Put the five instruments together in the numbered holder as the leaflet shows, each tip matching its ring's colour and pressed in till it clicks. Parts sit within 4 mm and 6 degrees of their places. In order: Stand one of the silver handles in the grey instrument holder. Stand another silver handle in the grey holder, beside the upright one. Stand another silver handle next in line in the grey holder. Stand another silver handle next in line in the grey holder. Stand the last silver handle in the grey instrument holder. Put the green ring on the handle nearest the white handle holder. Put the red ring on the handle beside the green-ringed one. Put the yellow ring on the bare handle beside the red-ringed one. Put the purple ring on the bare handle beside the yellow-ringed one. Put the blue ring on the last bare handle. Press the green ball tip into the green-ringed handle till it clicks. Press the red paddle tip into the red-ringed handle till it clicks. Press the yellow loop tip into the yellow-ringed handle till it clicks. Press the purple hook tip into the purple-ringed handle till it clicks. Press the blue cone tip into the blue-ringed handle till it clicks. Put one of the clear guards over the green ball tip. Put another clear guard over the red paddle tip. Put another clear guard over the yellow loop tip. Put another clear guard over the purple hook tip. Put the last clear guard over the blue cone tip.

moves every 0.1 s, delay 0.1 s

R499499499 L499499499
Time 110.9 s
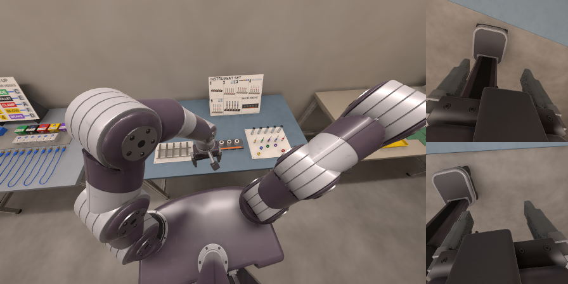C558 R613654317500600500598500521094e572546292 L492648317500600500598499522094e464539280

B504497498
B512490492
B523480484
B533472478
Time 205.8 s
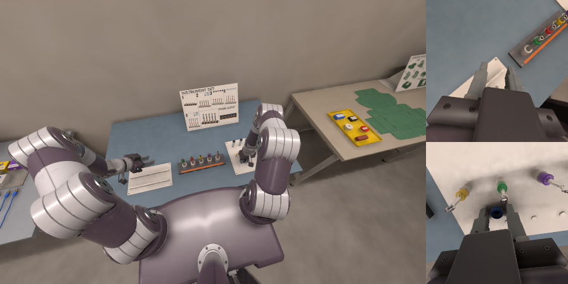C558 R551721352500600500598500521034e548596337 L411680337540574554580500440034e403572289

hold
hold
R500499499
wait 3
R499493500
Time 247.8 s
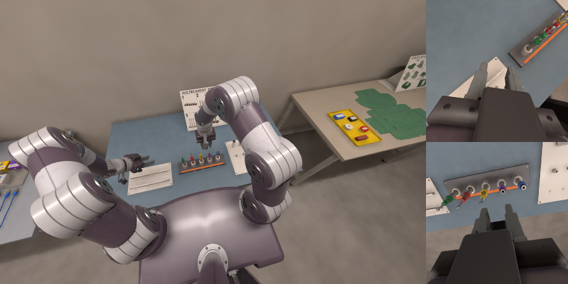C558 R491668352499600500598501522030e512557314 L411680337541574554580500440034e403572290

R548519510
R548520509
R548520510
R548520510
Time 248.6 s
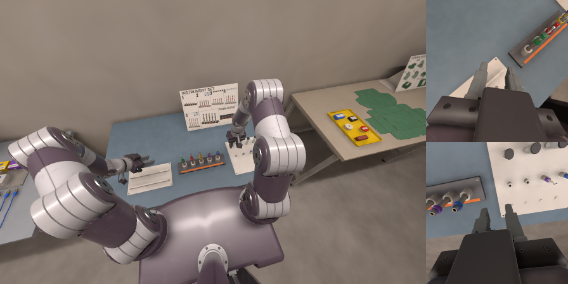C558 R532685361499600500598501522030e534567328 L411680337540574554580500440034e403572289

R547520510
R547520510
R544520509
R539519508
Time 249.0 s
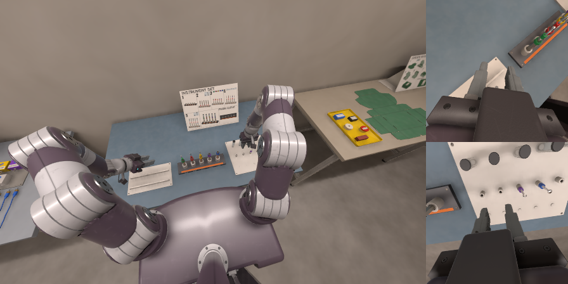C558 R552694366499600500598501522030e547576333 L411680337540574554580500440034e403572289

R527516506
R515511503
R507505501
hold
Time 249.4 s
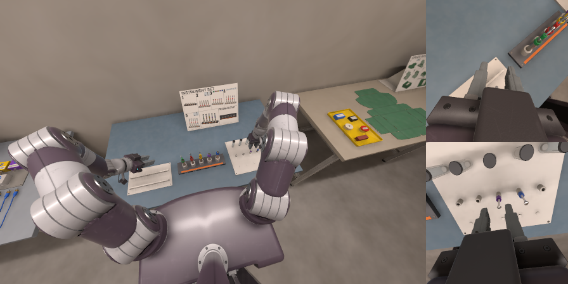C558 R564701368500600500598500522030e554583335 L411680337540574554580500440034e403572289

hold
hold
R500506499
R500513499
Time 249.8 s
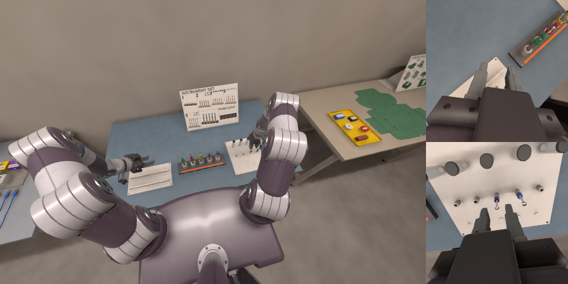C558 R565701368500600500598500522030e555584336 L411680337540574554580500440034e403572289

R501523499
R501529499
R500526500
R500517499501500500500
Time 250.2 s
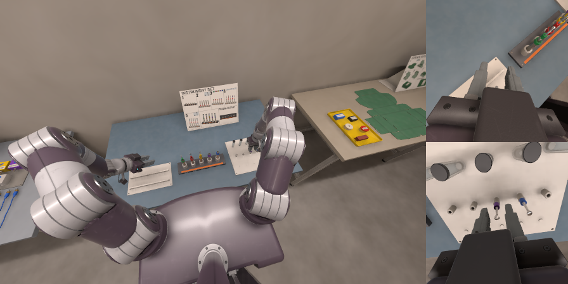C558 R565711368500600500598500522030e556592338 L411680337540574554580500440034e403572289

R500507499
hold
R500499499
R500499499500500500470
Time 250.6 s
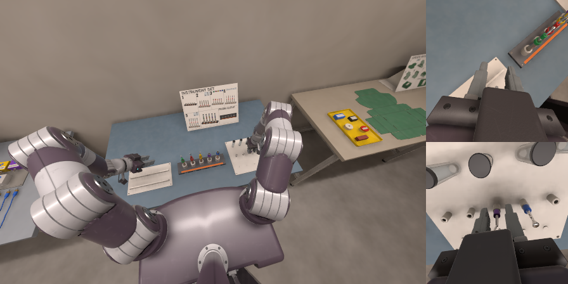C558 R565716369500600500598500522030e556596339 L411680337540574554580500440034e403572289

hold
hold
hold
hold
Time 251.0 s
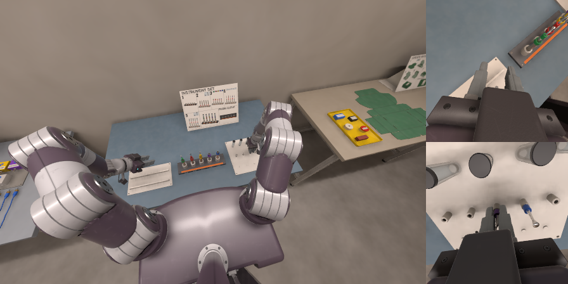C558 R565716368500600500598500522011e556596339 L411680337540574554580500440034e403572289

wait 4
R499499499
hold
R500499499
hold
R500498499
R500493499
R500486499
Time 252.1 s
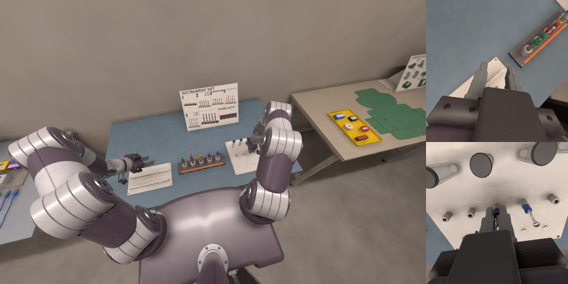C558 R564716368500600500598500522011e556596339 L411680337540574554580500440034e403572289

R496477498
R490470497
R477469493
R464472490
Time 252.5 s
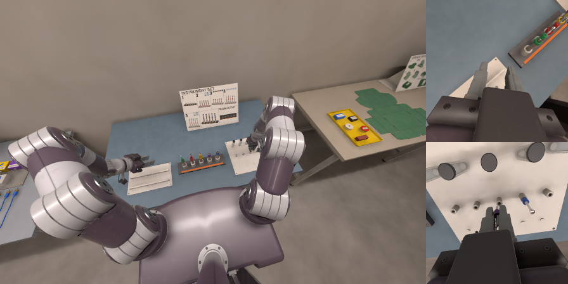C558 R561705368501600501598499521011e552584336 L411680337540574554580500440034e403572289

R457477489
R454481488
R453482487
R454483488
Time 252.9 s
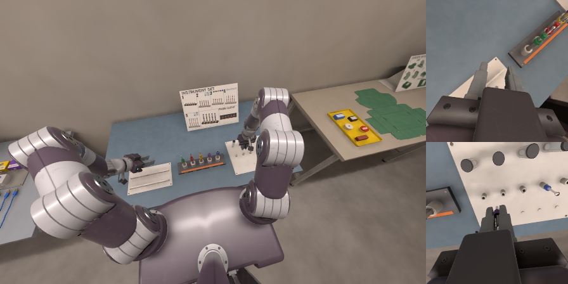C558 R545696364501600501598499521011e542576334 L411680337540574554580500440034e403572289

R454483488
R453483488
R453483488
R454483488
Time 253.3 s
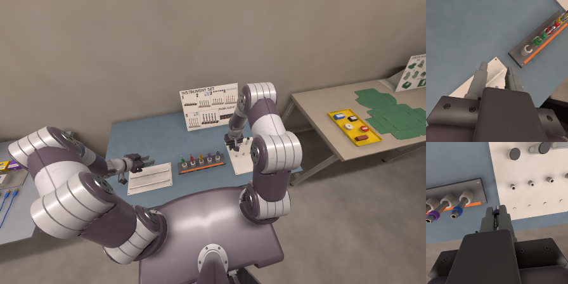C558 R522688359501600501598499522011e525568327 L411680337540574554580500440034e403572289

R454483488
R454485488
R456490488
R461497490
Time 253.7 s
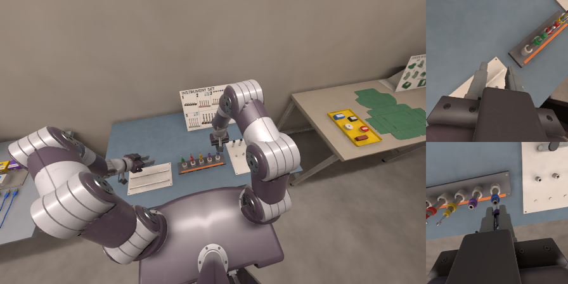C558 R502681354501600501598499522011e514564321 L411680337540574554580500440034e403572290

R475505493
R489509497
R497506498
R500502499
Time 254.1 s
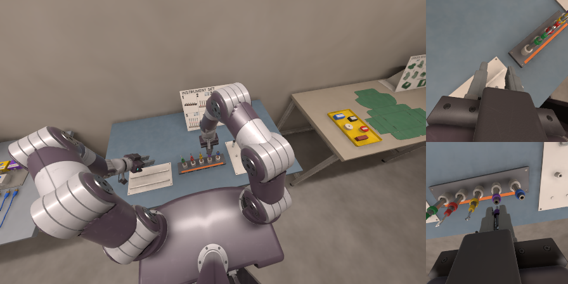C558 R493683352500600500598500522011e510566321 L411680337540574554580500440034e404572290

hold
R501499499
hold
R501503499
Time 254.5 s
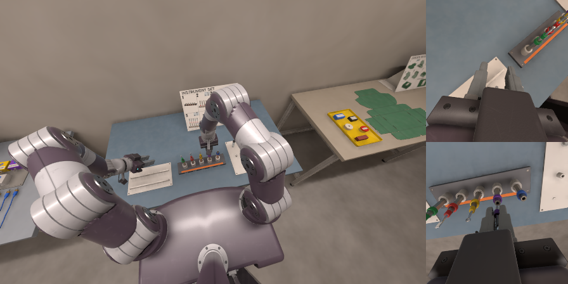C558 R492683352500600500598500522011e509566321 L411680337540574554580500440034e403572290

R502508499
R502509499
R501508499
R501507499
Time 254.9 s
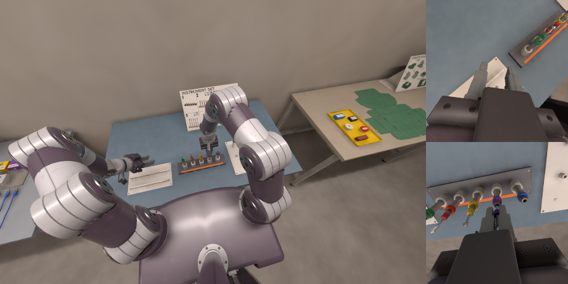C558 R492687352500600500598500522011e509569322 L411680337540574554580500440034e403572289

R501508499
R501509499
R501510499
R501509499
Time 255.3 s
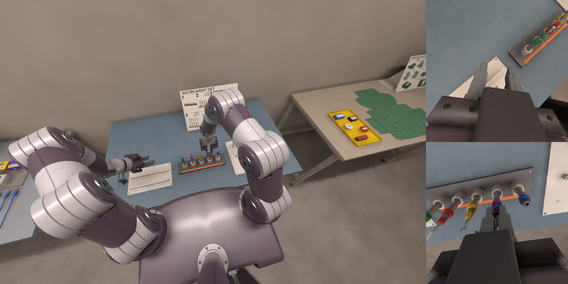C558 R492690352500600500598500522011e508571324 L411680337540574554580500440034e403572290

R501510499
R501509499
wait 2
R502502498
R502499498
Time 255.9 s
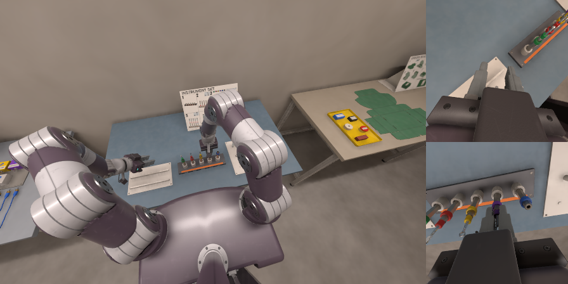C558 R492692353500600500598500521011e507573325 L411680338540574554580500440034e403572290

R501496498
R501494498
R501495499
hold
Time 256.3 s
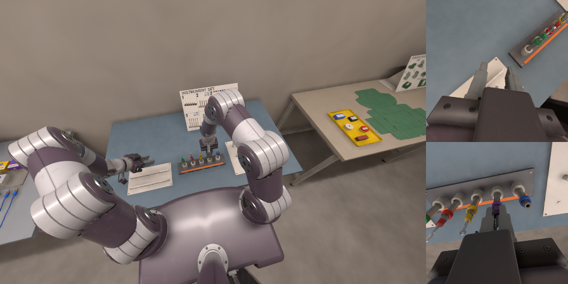C558 R492691352500600500598500522011e508572323 L411680337540574554580500440034e403572289

hold
R501499499
hold
R501501499
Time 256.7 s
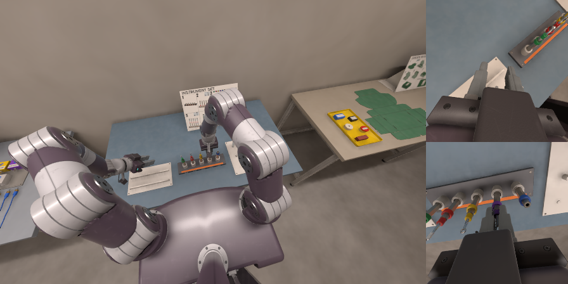C558 R492690352500600500598500522011e508572324 L411680337540574554580500440034e403572289

R501503499500500500519
R501503499
hold
hold
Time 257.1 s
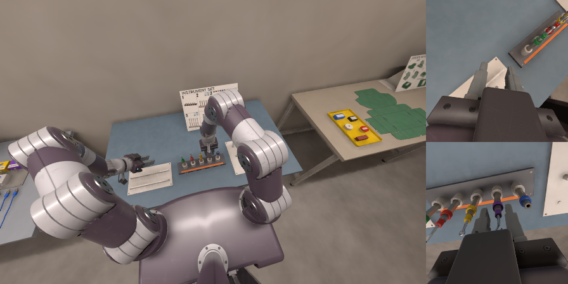C558 R492692352500600500598500522030e507572324 L411680337540574554580500440034e403572289

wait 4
R502499499
hold
hold
hold
R501494500
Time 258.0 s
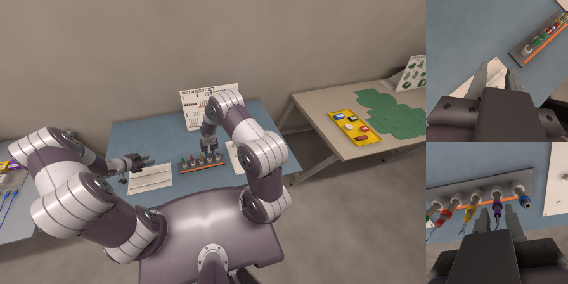C558 R493691352500600500598500522030e507572324 L411680337540574554580500440034e403572289

R501486500
R501474499
R502464499
R507457501
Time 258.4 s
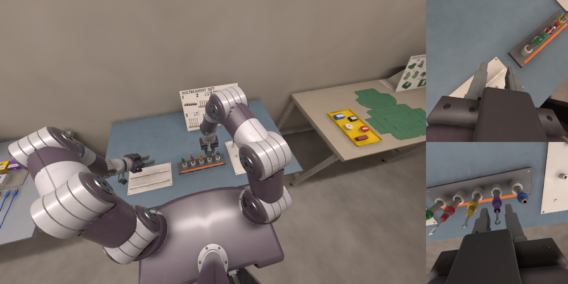C558 R493685352500600500598500522030e509568322 L411680337541574554580500440034e403572289

R516456503
R530470507
R542488510
R547503511
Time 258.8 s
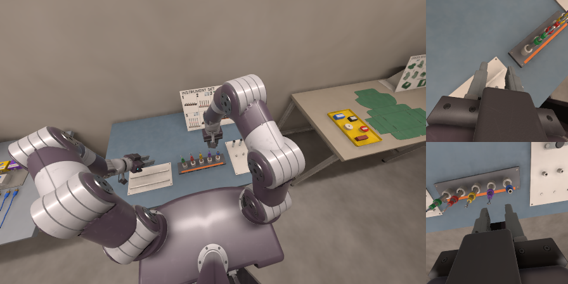C558 R500669354500600501598500522030e517556316 L411680337541574554580500440034e403572290

R548514510
R548520510
R548520510
R548520510
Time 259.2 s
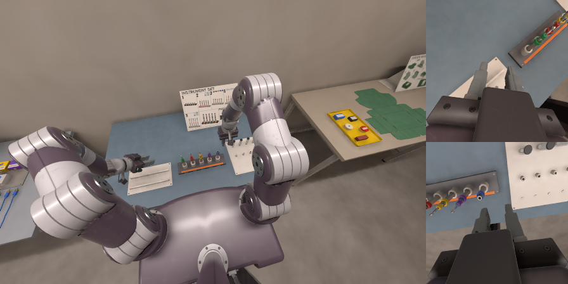C558 R520674358499600500598501522030e527559321 L411680337540574554580500440034e403572289

R548520510
R547520510
R547521510
R548521510
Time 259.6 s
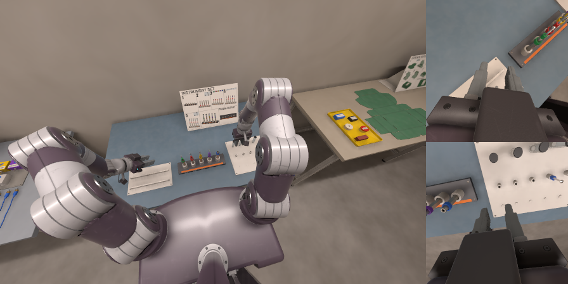C558 R540682363499600500598501522030e539566328 L411680337540574554580500440034e403572289

R548520510
R547520510
R547520510
R543520509501500499500
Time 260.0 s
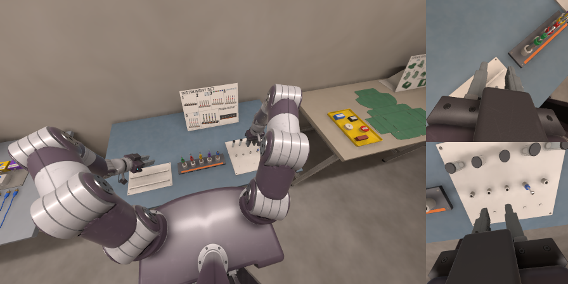C558 R563693368499600500598501522030e555578333 L411680337540574554580500440034e403572289

R537519507
R527515505
R516511502
R507505501
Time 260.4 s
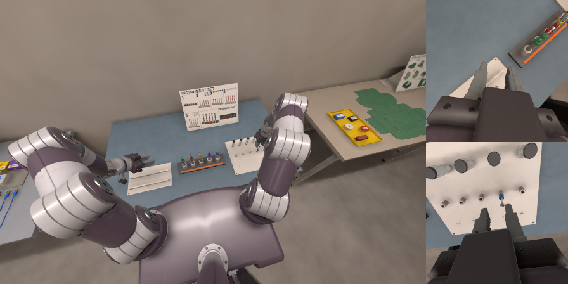C558 R575700371499600500598501522030e561585335 L411680337540574554580500440034e403572289

hold
R500499499
hold
hold
